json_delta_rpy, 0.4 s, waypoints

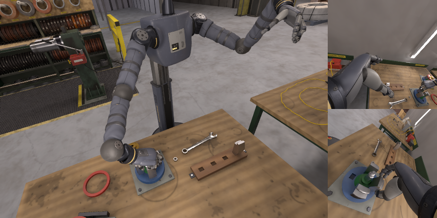R 514 -524 118, -3 1 -100, 27 96 0, 47, tips 15 16 124, 24 78 125, 6 77 125, -10 40 63, -22 39 56. L 616 96 515, -4 -80 -59, -100 7 -2, 96, tips 15 12 123, 21 -106 124, 4 -106 125, -13 -107 122, -28 -104 102. Camera 886 -656 722, -65 42 -63, 61 79 -10

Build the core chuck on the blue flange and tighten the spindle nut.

{"right": {"position": {"x": 13.9, "y": 41.6, "z": 39.4}, "rotation": {"roll": -0.8, "pitch": -3.1, "yaw": 0.0}, "grip": 0.49, "thumb": {"thumb_x": 0.1, "thumb_y": -0.7, "thumb_z": 0.0}, "index": {"index_x": -1.0, "index_y": 0.0, "index_z": 0.0}, "middle": {"middle_x": 0.0, "middle_y": 0.5, "middle_z": 0.0}, "ring": {"ring_x": -0.1, "ring_y": 0.7, "ring_z": 3.0}, "little": {"little_x": -0.1, "little_y": 0.0, "little_z": 2.4}}, "left": {"position": {"x": -0.3, "y": 0.0, "z": 0.2}}}
